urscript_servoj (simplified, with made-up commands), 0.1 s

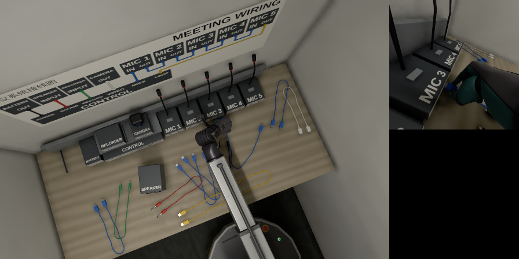R joints 0 97 296 -41 -84 101, 887 -122 32, 32 -6 -94, -9 -100 3, 0, tips 15 42 122, 15 67 123, 6 35 79, -8 28 70, -16 29 62. Torso joints 393. Base. Camera 669 118 1404, 17 -7 -98, -42 -91 0
servoj([-0.0012, 1.6993, 0.296, -0.7071, -1.4661, 1.7656])
rq_move(255)
set_thumb([0.015, 0.042, 0.122])
set_index([0.015, 0.067, 0.123])
set_middle([0.006, 0.035, 0.079])
set_ring([-0.008, 0.028, 0.070])
set_little([-0.016, 0.029, 0.062])
set_torso([0.393])
set_base([0.000, 0.000, 0.0000])

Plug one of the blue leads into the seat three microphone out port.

servoj([-0.0015, 1.6990, 0.298, -0.7083, -1.4683, 1.7687])
set_thumb([0.020, 0.071, 0.105])
set_index([0.021, 0.035, 0.112])
set_middle([0.006, 0.034, 0.079])
set_ring([-0.008, 0.028, 0.067])
set_little([-0.015, 0.030, 0.064])
